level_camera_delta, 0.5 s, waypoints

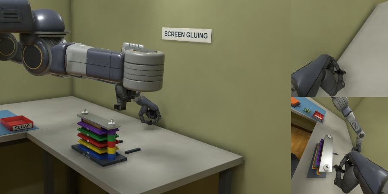R -79 305 1225, 0 100 0, -23 0 97, 5, tips 18 33 106, 18 60 108, 6 45 63, -10 43 56, -22 42 51. L 29 472 1632, 0 100 0, -97 0 -25, 4, tips 18 -33 106, 18 -60 108, 7 -43 66, -10 -40 58, -21 -39 53. Base. Camera 500, 0 20 98, 100 -2 0

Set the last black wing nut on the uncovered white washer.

R500500500500500500495t501508496i502491495m500499501r500499501l500500500 L494494492500501500496t501492496i501509496m500499497r499497497l500497497 B500500500
